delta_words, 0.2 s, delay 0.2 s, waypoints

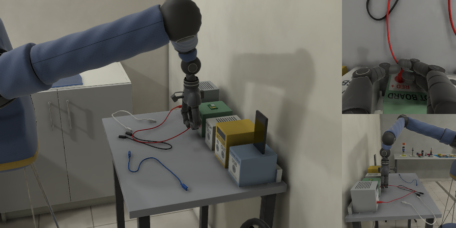R 86 736 1514, 4 100 1, -29 0 96, 0, tips 0 -7 159, 15 7 161, -15 17 159. Camera 778, 0 41 91, 100 0 0

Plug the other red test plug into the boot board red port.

R right 4 tipaway 0 open 26t500481500i500518499m500507501
